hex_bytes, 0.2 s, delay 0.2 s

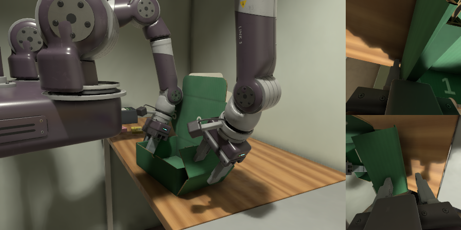R 82 233 533, -30 83 47, 45 55 -70, 53. L -90 297 765, -38 89 -24, 54 0 -84, 19. Base. Camera 323, 0 20 98, 100 -1 0

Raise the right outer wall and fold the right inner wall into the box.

7FC75C8D575C8007FA700800800800800800800CBF800800800
